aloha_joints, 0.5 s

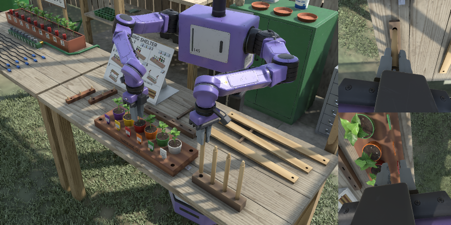R joints 103 19 72 72 -43 -98 -1, 584 -81 185, -1 0 -100, 98 -17 -1, 22. L joints 99 36 84 70 -46 -112 -44, 613 231 222, 0 0 -100, -91 42 0, 15. Torso joints 812. Base. Camera 1463 633 1008, -68 -44 -58, -54 84 -1
[1.733, 0.628, 1.464, 1.222, -0.802, -1.961, -0.774, 0.16, 1.805, 0.335, 1.257, 1.251, -0.756, -1.713, -0.012, 0.23, 0.812, 0.000, 0.000, 0.000]

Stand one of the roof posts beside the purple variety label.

[1.733, 0.620, 1.464, 1.216, -0.802, -1.961, -0.772, 0.09, 1.806, 0.343, 1.257, 1.260, -0.758, -1.711, -0.013, 0.23, 0.812, 0.000, 0.000, -0.092]
